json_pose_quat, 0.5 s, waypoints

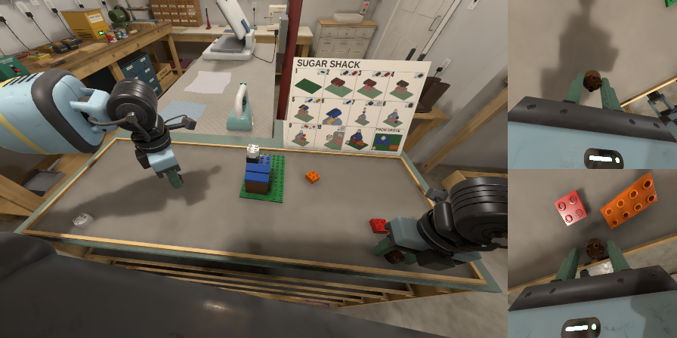R 345 -279 26, 1 0 -100, -10 -100 0, 51. L 427 269 81, 0 1 -100, -74 -67 0, 31. Base. Head 10 49. Camera 186 13 441, 65 11 -75, 17 -99 0
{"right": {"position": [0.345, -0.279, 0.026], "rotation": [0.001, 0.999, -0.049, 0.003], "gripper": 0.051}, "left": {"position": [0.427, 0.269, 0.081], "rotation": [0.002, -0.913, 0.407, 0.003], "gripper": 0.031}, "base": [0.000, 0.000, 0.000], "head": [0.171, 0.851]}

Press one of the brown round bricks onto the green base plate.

{"right": {"position": [0.346, -0.280, 0.025], "rotation": [-0.004, 0.999, -0.049, 0.002], "gripper": 0.014}, "left": {"gripper": 0.000}}
